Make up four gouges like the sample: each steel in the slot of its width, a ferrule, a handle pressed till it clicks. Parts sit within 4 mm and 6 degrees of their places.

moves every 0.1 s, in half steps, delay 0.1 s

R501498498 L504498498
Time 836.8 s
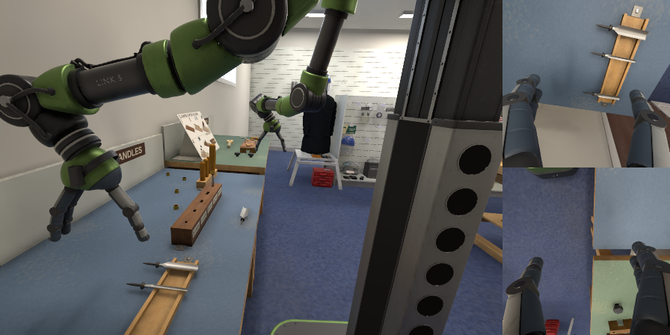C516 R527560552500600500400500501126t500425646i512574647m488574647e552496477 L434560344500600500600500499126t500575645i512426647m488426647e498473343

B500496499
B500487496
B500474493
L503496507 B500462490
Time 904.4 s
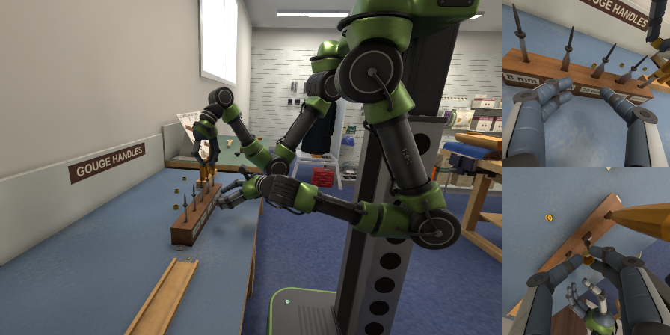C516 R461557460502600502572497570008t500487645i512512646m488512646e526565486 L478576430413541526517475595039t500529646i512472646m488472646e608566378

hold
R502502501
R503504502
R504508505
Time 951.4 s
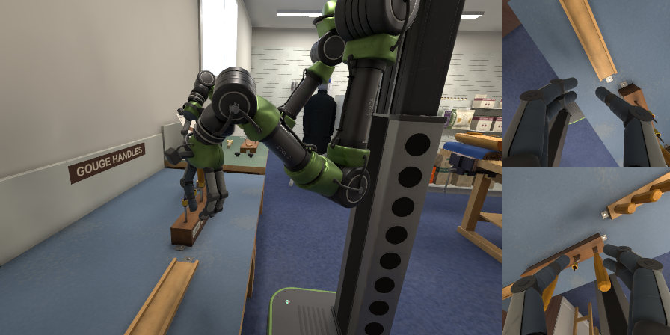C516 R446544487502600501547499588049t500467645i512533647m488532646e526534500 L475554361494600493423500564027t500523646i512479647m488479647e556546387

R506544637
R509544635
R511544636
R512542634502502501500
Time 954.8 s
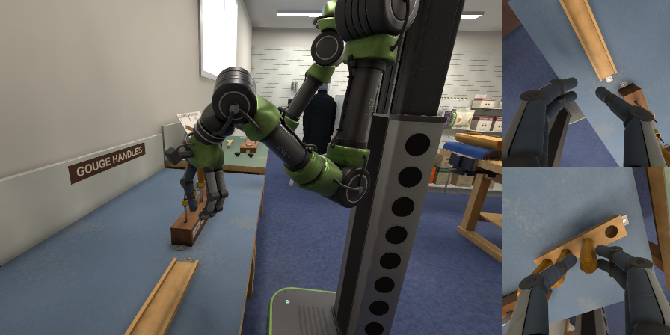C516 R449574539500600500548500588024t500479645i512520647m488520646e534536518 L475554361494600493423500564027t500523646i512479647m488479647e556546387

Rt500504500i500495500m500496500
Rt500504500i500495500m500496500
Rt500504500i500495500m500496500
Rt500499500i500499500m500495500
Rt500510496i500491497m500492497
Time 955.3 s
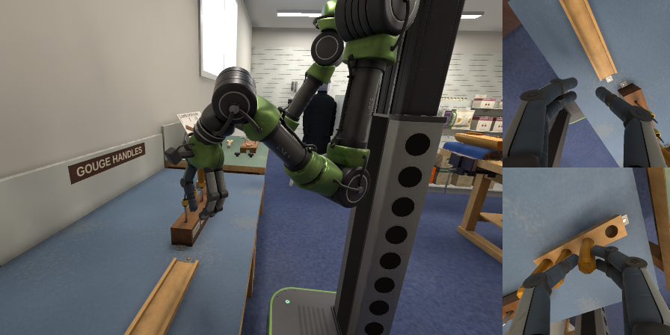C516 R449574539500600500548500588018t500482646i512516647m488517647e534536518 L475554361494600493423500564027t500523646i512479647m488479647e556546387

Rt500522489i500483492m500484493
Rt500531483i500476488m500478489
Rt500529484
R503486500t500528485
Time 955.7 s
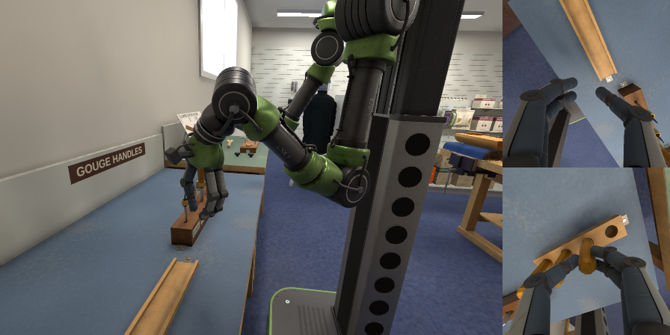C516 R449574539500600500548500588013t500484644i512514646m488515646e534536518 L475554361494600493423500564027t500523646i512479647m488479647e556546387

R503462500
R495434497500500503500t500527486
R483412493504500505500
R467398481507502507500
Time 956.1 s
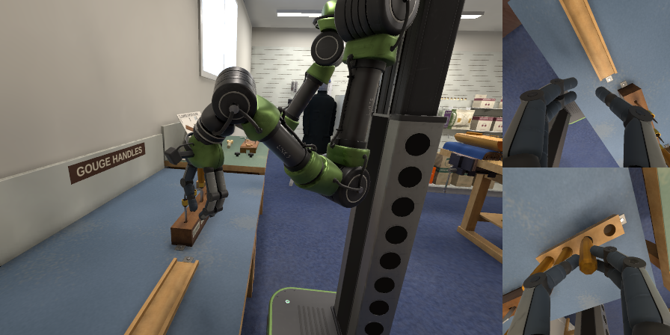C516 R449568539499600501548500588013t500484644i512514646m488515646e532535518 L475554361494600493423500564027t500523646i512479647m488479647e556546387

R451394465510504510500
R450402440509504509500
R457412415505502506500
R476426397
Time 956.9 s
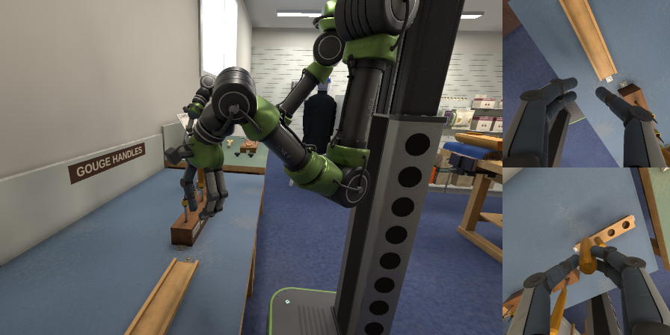C516 R439542513495600506549497587013t500484644i512514646m488515646e523531509 L475554361494600493423500564027t500523646i512479647m488479647e556546387

R533474371497498493500
R537478372
R540480371496498495500
R546482373496498495500
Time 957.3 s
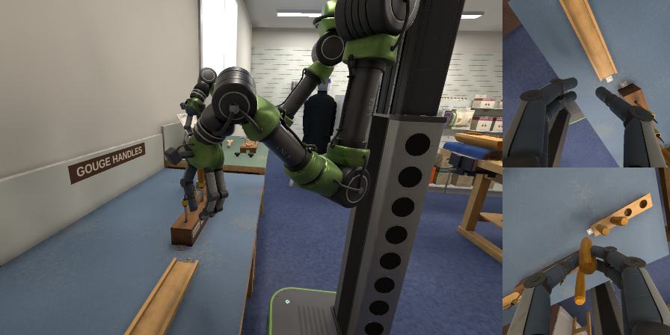C516 R444538492498600506549496587013t500484644i512514646m488515646e524533500 L475554361494600493423500564027t500523646i512479647m488479647e556546387

R551484377497498493500
R557488386
R559492397499498494500
R559496414501500496500
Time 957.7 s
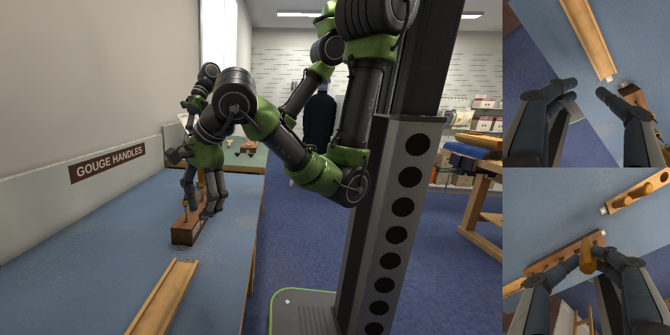C516 R452536472500600505548495588013t500484644i512514646m488515646e527534492 L475554361494600493423500564027t500523646i512479647m488479647e556546387

R552502434501500496500
R540504455502500497500
hold
hold
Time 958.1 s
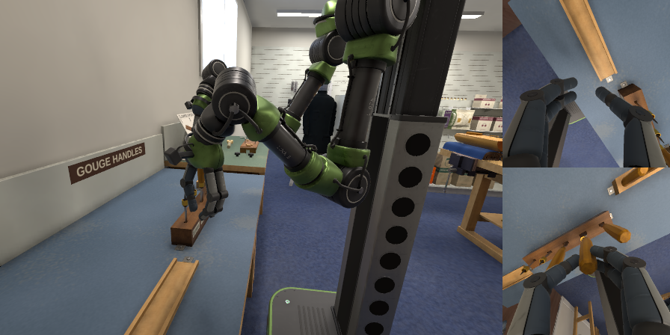C516 R460536461503600506547493588013t500484644i512514646m488515646e531535489 L475554361494600493423500564027t500523646i512479647m488479647e556546387

hold
hold
hold
Rt500526487m500478490
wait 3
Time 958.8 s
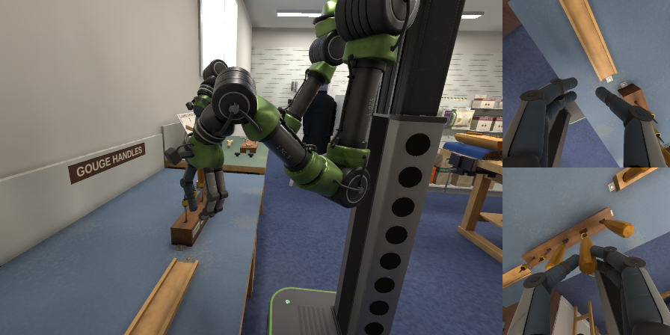C516 R461536460503600506547493588013t500484644i512514646m488515646e531535488 L475554361494600493423500564027t500523646i512479647m488479647e556546387

hold
R503498502
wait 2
R503500502497500500500
R503504502494500501500
R503506502493500503500
R502508504493500503500
R503506502
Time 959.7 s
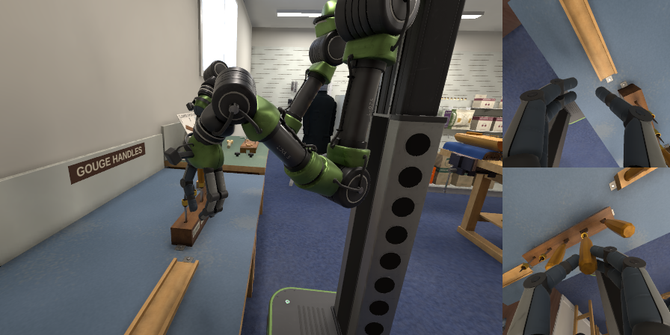C516 R461537460502600504547496588013t500484644i512514646m488515646e532536490 L475554361494600493423500564027t500523646i512479647m488479647e556546387

R503502502496500502500
R503502502
R503506502
R502510501i500476488m500477489
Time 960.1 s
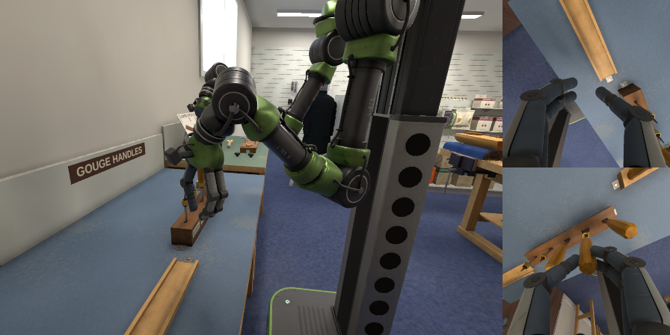C516 R461538461501600502547498588013t500484644i512514646m488515646e533537490 L475554361494600493423500564027t500523646i512479647m488479647e556546387

R502512501
R502512501
R503514502
R503514502
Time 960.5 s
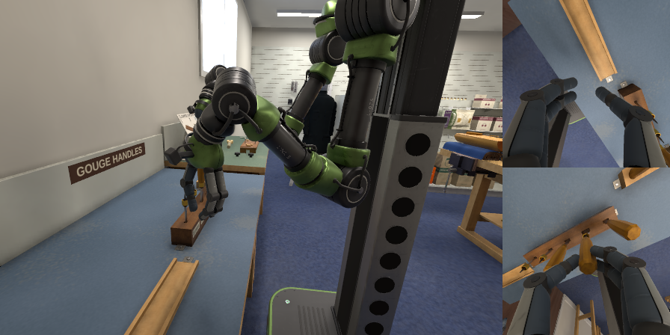C516 R461540461501600501547498588013t500484644i512514646m488515646e535537490 L475554361494600493423500564027t500523646i512479647m488479647e556546387

R502514501
R502512501
R502512501
R502512501
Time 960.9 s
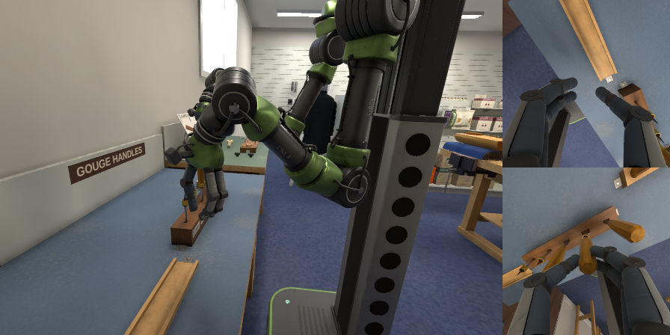C516 R461542461501600501547498588013t500484644i512514646m488515646e536538491 L475554361494600493423500564027t500523646i512479647m488479647e556546387

R502512501
R503512500
R504512501
R503514500
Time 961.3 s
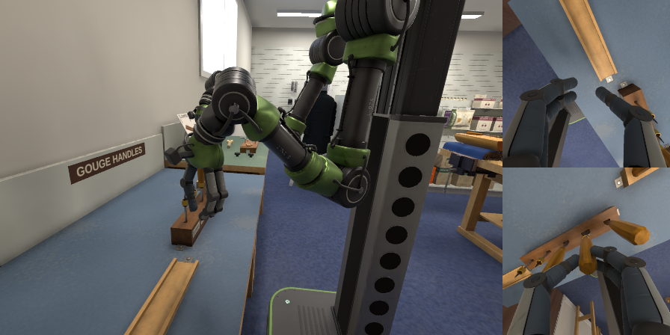C516 R461545461501600501547498588013t500484644i512514646m488515646e537539491 L475554361494600493423500564027t500523646i512479647m488479647e556546387

R502514501
R502514501
R503512502
R503512502
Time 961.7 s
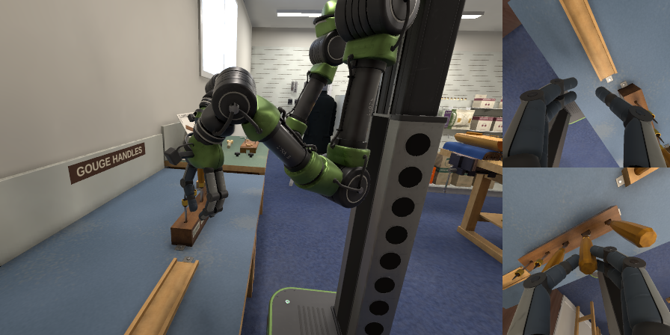C516 R461547461501600501547498588013t500484644i512514646m488515646e539539491 L475554361494600493423500564027t500523646i512479647m488479647e556546387

R502512501
R502516501
R502520501
R503524502
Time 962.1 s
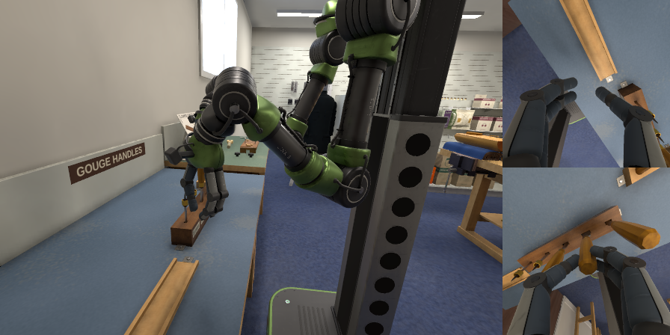C516 R461548460501600501547499588013t500484644i512514646m488515645e539539491 L476554361494600493423500564027t500523646i512479647m488479647e556546387

R502500501t500528485i500478489m500479490
hold
R502498501
hold
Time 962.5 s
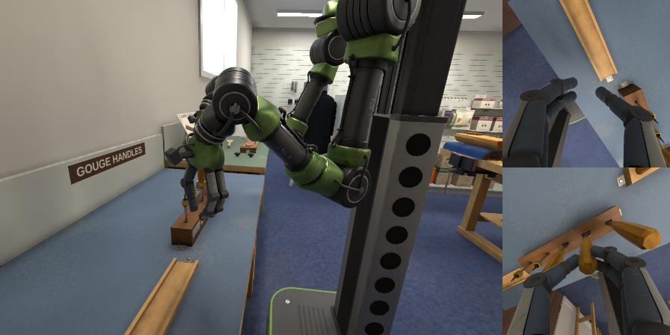C516 R461548460501600501547498588013t500485644i512514646m488515645e538539491 L475554361494600493423500564027t500523646i512479647m488479647e556546387

hold
hold
hold
hold
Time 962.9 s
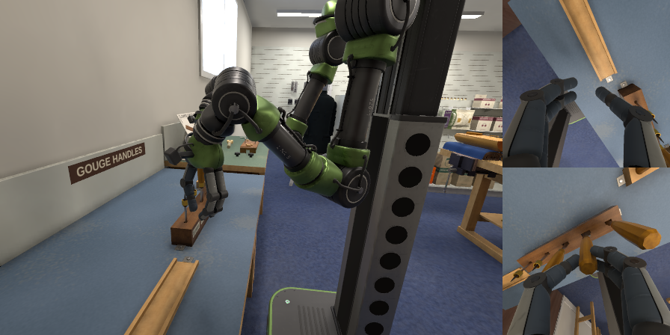C516 R461548460501600501547498588013t500485644i512514646m488515646e539539491 L476554361494600493423500564027t500523646i512479647m488479647e556546387

R503498502t500518492i500484494m500485494
Rt500504499i500496499m500496499
R503498502t500499500i500501500m500501500
R502494501t500498500i500502500m500502500
R502476501t500497500i500503500m500503500
R498452503t500495500i500507500m500505500
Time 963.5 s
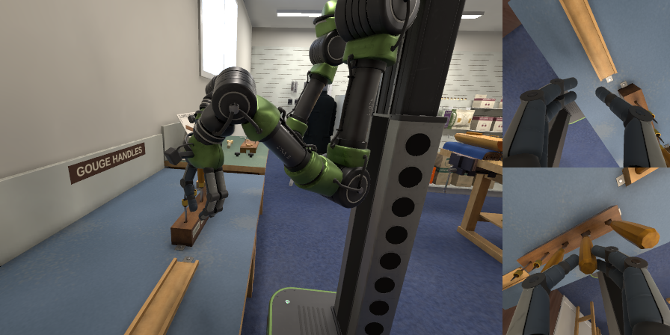C516 R461547461501600501547498588019t500481644i512517646m488518646e538539491 L475554361494600493423500564027t500523646i512479647m488479647e556546387

R487432518t500484501i500517500m500516500
R473426537500498500500t500486501i500514500m500514500
R458442569t500490501m500510500
R451468596
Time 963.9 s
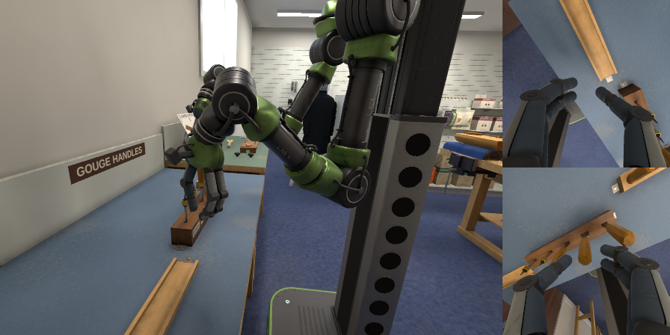C516 R457536465501600501547498588047t500467645i512531647m488531646e530535492 L475554361494600493423500564027t500523646i512479647m488479647e556546387

R455500615501500498500
R463524624
R475544625
R483554623
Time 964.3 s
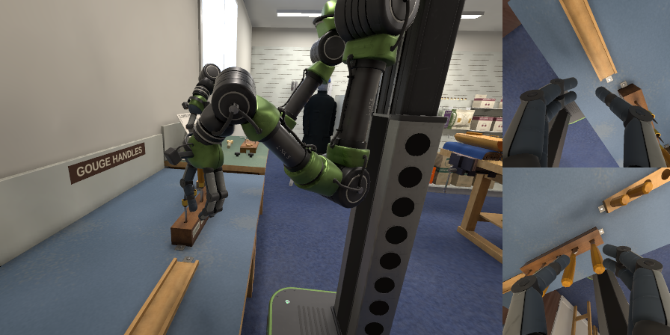C516 R450538485502600502547498588048t500467645i512532647m488532646e526534499 L475554361494600493423500564027t500523646i512479647m488479647e556546387

R488562619
R491566619
R494568619499500502500
R494566619
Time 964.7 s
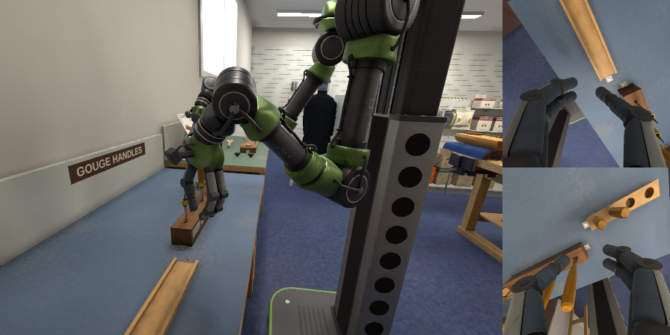C516 R448549504502600501546498589048t500467645i512532647m488532646e529535507 L476554361494600493423500564027t500523646i512479647m488479647e556546387

R497564611500502503500
R499560598500502503500
R501556574500502503500
R502548553
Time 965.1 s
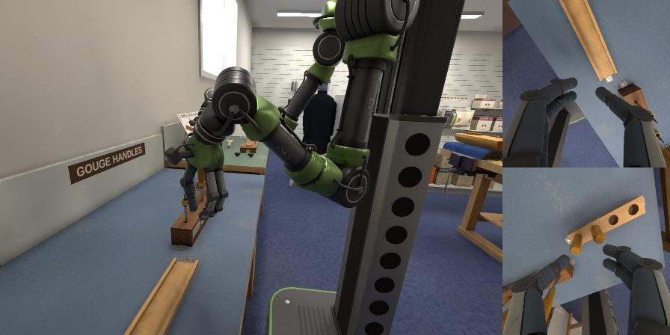C516 R447559521501600500547499588048t500467645i512532647m488532646e532536512 L475554361494600493423500564027t500523646i512479647m488479647e556546387

R502532531499500502500
hold
hold
hold
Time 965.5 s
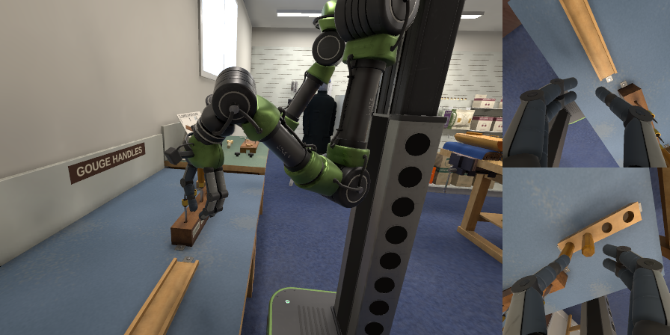C516 R448564525500600500547500588048t500467645i512532647m488532646e533536513 L475554361494600493423500564027t500523646i512479647m488479647e556546387

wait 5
R501498498
hold
hold
R503514500t500505500i500495500m500496500
R503528500
R503540500t500505500i500495500m500495500
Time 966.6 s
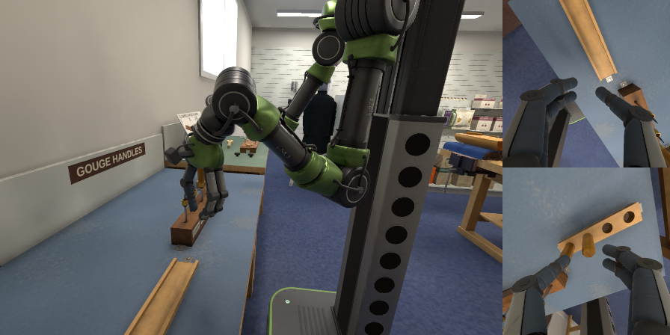C516 R448565525501600500547500588043t500470645i512529647m488530646e533536513 L475554361494600493423500564027t500523646i512479647m488479647e556546387

R503542500t500505500i500495500m500496500
R503542500500502503500t500505500i500495500m500496500
R503540500t500505500i500495500m500496500
R503528500t500505500i500495500m500496500
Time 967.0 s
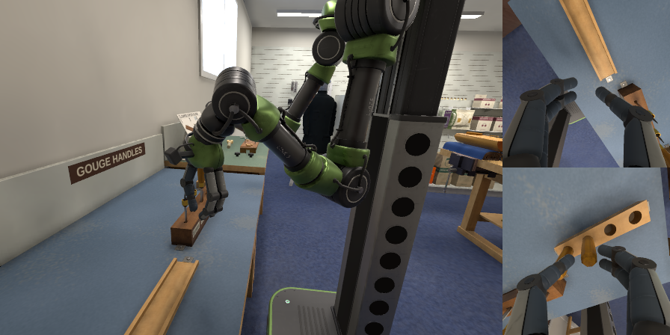C516 R448573525500600500548500588032t500475645i512524647m488525646e535537512 L475554361494600493423500564027t500523646i512479647m488479647e556546387

R502514501500500500500t500505500i500495500m500496500
Rt500505500i500495500m500496500
Rt500505500i500495500m500496500
Rt500505500i500495500m500496500
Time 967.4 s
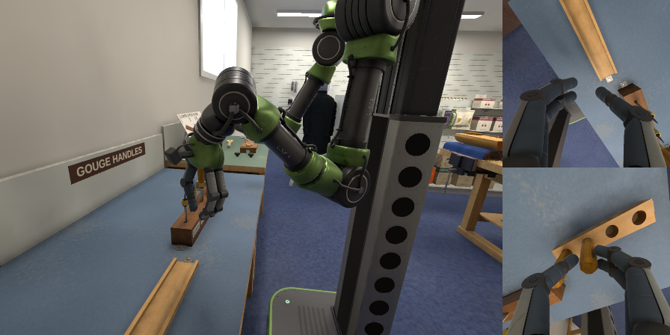C516 R448575525500600500548500588021t500481645i512518647m488521646e536537512 L475554361494600493423500564027t500523646i512479647m488479647e556546387

Rt500505500i500495500m500496500
Rt500500499i500499500m500496500
Rt500506498i500495498m500496499
Rt500518492i500487495m500488496
Rt500528485i500479490m500480491
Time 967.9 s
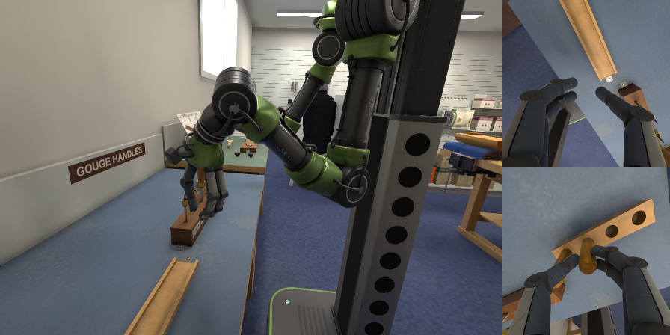C516 R448575525500600500548500588016t500484645i512516646m488518646e536537512 L475554361494600493423500564027t500523646i512479647m488479647e556546387

Rt500529483i500477489m500477490
Rt500527485i500475489
R501484498m500476490
R501460498
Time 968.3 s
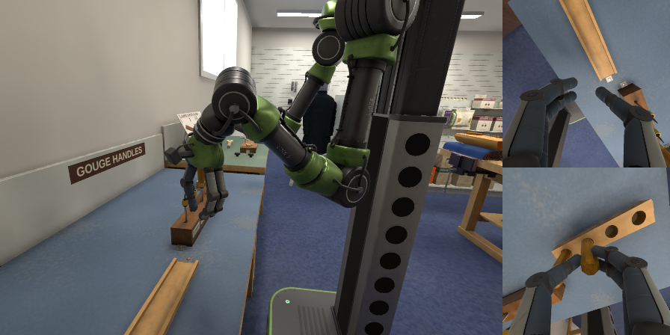C516 R448575525500600500548500588013t500487644i512516646m488518646e536537512 L475554361494600493423500564027t500523646i512479647m488479647e556546387

R490434493502500504500
R470416483507500507500
R448412463510500510500
R436416435512500511500
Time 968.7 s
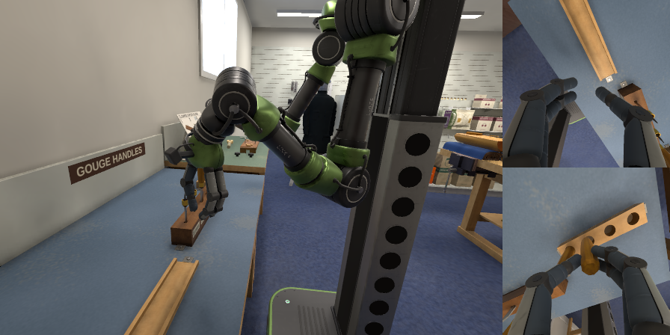C516 R443563523497600503548499588013t500487644i512516646m488518646e531535512 L476554361494600493423500564027t500523646i512479647m488479647e556546387

R441428407
R459442385507500505500
R481452371502500501500
R500458362501500498500
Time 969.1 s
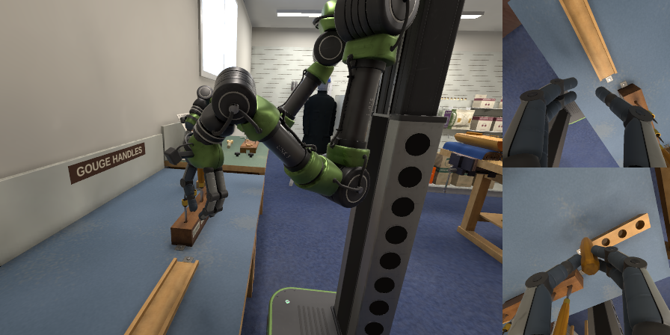C516 R435553509494600507548496588013t500487644i512516646m488518646e525532506 L475554361494600493423500564027t500523646i512479647m488479647e556546387

R511462361498500496500
R518464361
R520466362498498496500
R522464363498498496500
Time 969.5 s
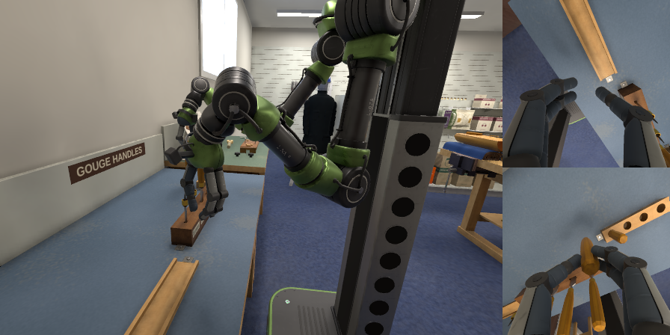C516 R437547486496600507548496588013t500487644i512516646m488518646e523532497 L475554361494600493423500564027t500523646i512479647m488479647e556546387

R522464363
R523464364497500498500
R527466362497500498500
R531466364497500498500t500525487i500475488m500476489
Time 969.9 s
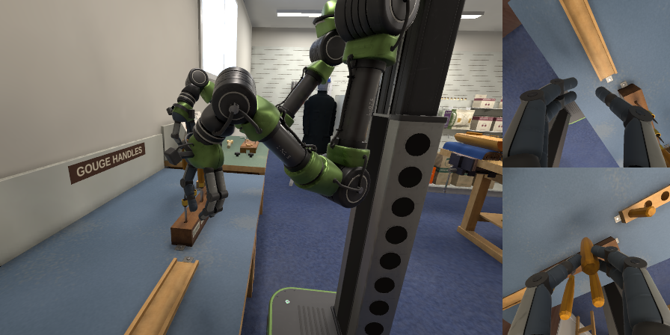C516 R440541463497600506547495588013t500487644i512516646m488518646e522530488 L475554361494600493423500564027t500523646i512479647m488479647e556546387

R538468365497500498500
R545474368498500496500
R555480375498500496500
R560488385499500494500
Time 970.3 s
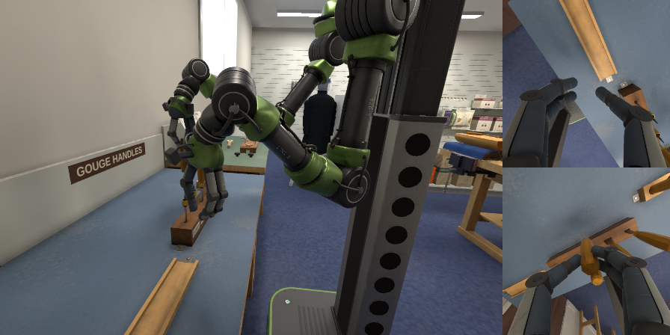C516 R446537440499600505547496588013t500487644i512515646m488518646e522528478 L475554361494600493423500564027t500523646i512479647m488479647e556546387

R559496404
R554502425501500496500
R540504450501500496500
hold
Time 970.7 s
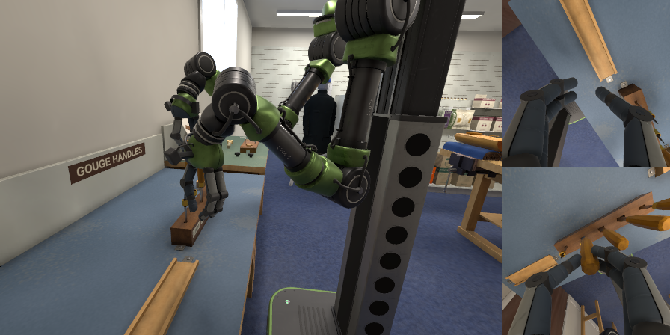C516 R455536424502600506547494588013t500487644i512515646m488518646e525528471 L475554361494600493423500564027t500523646i512479647m488479647e556546387

R511500491
hold
hold
hold
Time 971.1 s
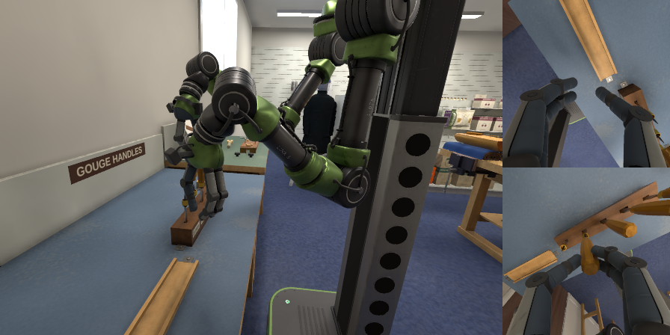C516 R457536422503600506547493588013t500487644i512515646m488518646e525528471 L475554361494600493423500564027t500523646i512479647m488479647e556546387

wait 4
R502500504
hold
hold
hold
Rt500524488m500475488
R502500504
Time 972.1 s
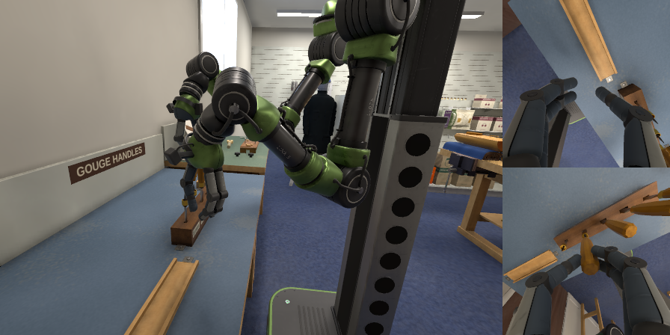C516 R457537422503600506547493588013t500487644i512515646m488518646e525528471 L475554361494600493423500564027t500523646i512479647m488479647e556546387

R501502506498500499500
R501504506
R501506506
R502508504
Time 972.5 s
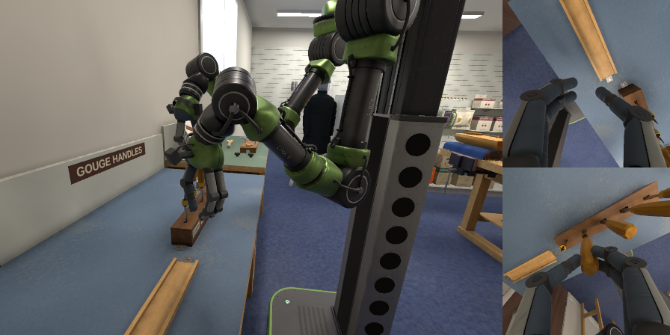C516 R456538423504600505547494588013t500486644i512515646m488517646e525528472 L475554361494600493423500564027t500523646i512479647m488479647e556546387

R503510502
R503510502
R502512501
R502512501
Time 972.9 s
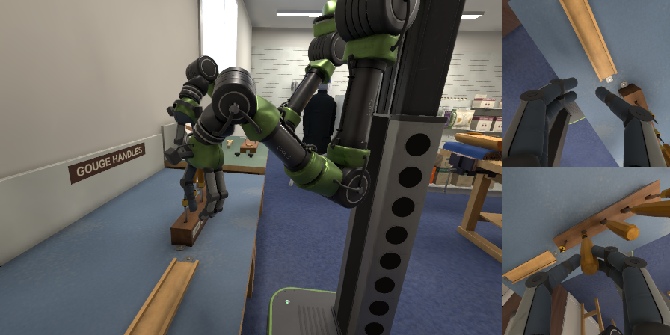C516 R456539423504600505547494588013t500486644i512515646m488517646e526529472 L475554361494600493423500564027t500523646i512479647m488479647e556546387

R502514501
R503512502
R503512502
R503512502
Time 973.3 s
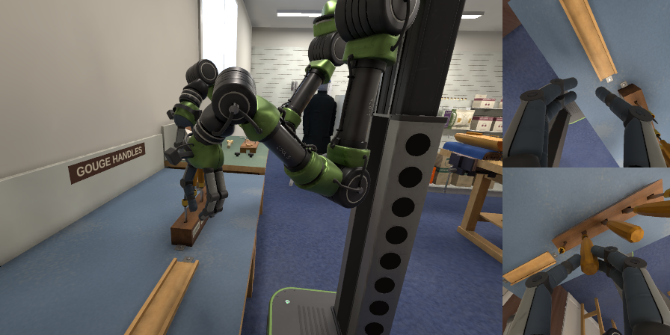C516 R456542423504600505547494588013t500486644i512515646m488517646e527530473 L475554361494600493423500564027t500523646i512479647m488479647e556546387

R503512502
R503512502
R502512501
R502512501
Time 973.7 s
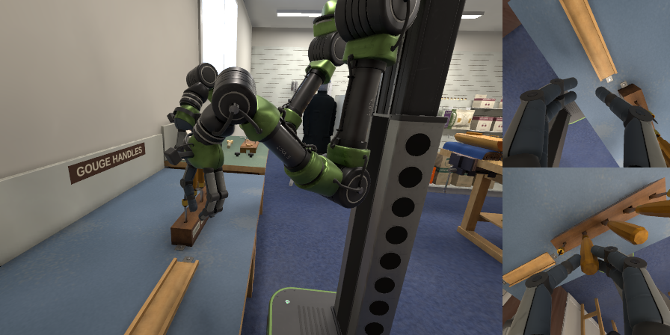C516 R457544423504600505547494588013t500486644i512515646m488517646e528530473 L475554361494600493423500564027t500523646i512479647m488479647e556546387

R502512501
R503512502
R503514502
R503514502
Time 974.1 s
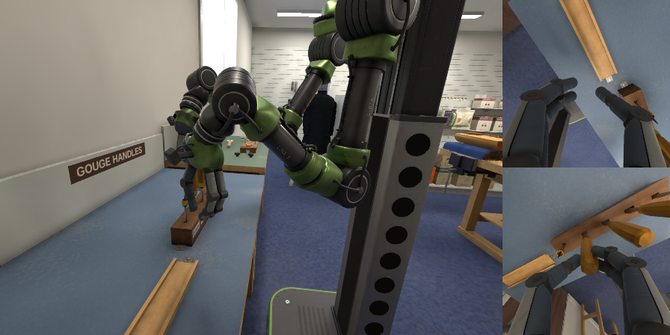C516 R456546423504600505547494588013t500486644i512515646m488517646e528531474 L475554361494600493423500564027t500523646i512479647m488479647e556546387

R503514502
R503512502
R503512502t500524488i500475487
R503516502
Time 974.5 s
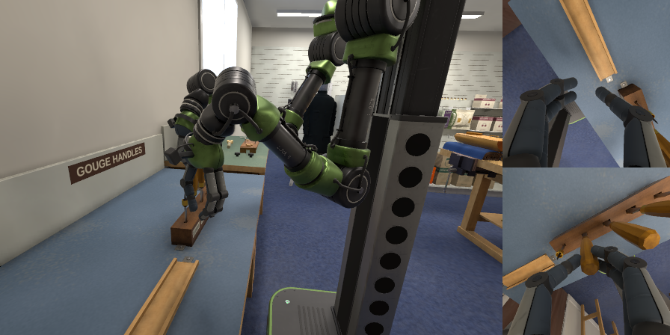C516 R457548423503600505547494588013t500486644i512515646m488517646e529531474 L476554361494600493423500564027t500523646i512479647m488479647e556546387

R502520504
R502524504
R500500503500500500500
Rt500527485i500477490m500478491
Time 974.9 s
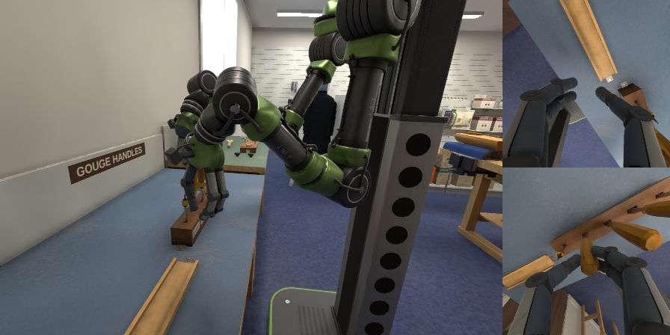C516 R456548423503600505547495588013t500486644i512515646m488517645e529531474 L476554361494600493423500564027t500523646i512479647m488479647e556546387

hold
R503500502
hold
hold
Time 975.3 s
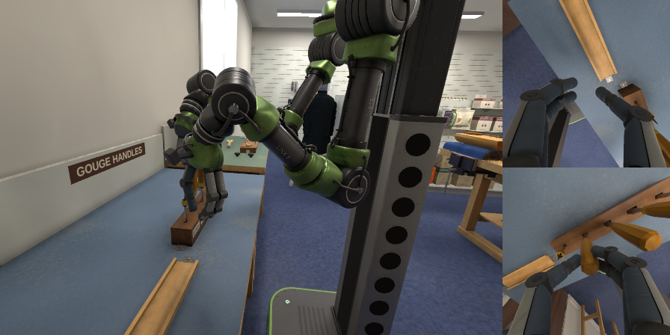C516 R456548423503600505547494588013t500486644i512515646m488518646e529531474 L475554361494600493423500564027t500523646i512479647m488479647e556546387

hold
Rt500526486i500477490m500478491
Rt500513495i500489496m500489497
R502498504t500499500i500500501m500500501
Rt500498500i500501500m500501500
R503496502t500497500i500502500m500502500
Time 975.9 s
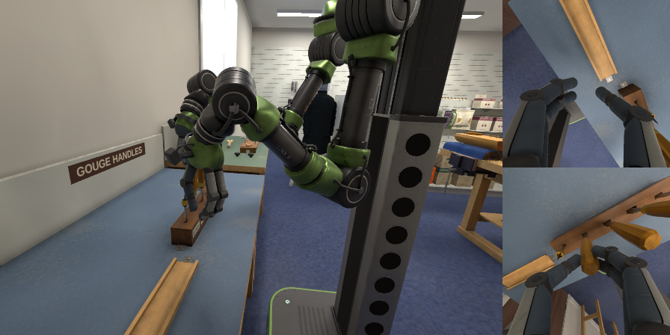C516 R456548423503600505547494588016t500485644i512517647m488519647e529531474 L475554361494600493423500564027t500523646i512479647m488479647e556546387

R502478501t500497499i500504499m500504499
R499454502498500499500t500490500i500510499m500509499
R490432517t500483501i500516500m500515500
R481426540t500486501i500513500m500511500
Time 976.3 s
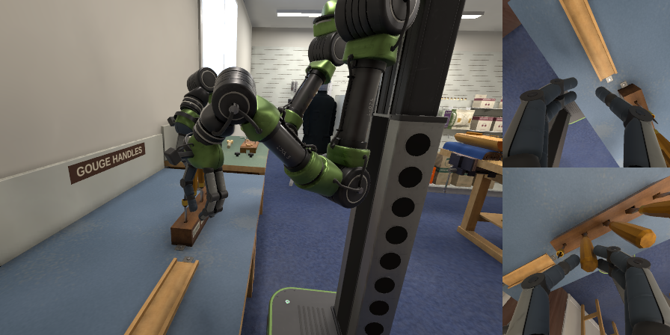C516 R456544423503600504547494588028t500478644i512522646m488524646e527530473 L475554361494600493423500564027t500523646i512479647m488479647e556546387

R469440574t500491501i500508500m500506500
R462462601498498499500m500501500
R458488620
R463506628
